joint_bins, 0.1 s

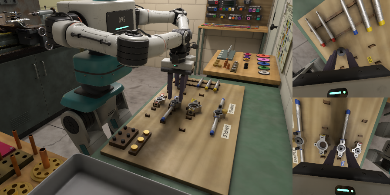R joints 85 10 -92 97 -95 88 -6, 394 23 65, 0 0 -100, -100 -4 0, 39. L joints 86 58 -100 126 -99 81 -41, 352 227 37, 0 0 -100, 94 -33 0, 37. Torso joints 360. Base. Camera 656 -789 483, -40 80 -45, 89 45 0

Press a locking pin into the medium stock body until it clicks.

129 132 129 132 130 129 128 77 131 128 130 129 132 131 128 55 128 128 128 128
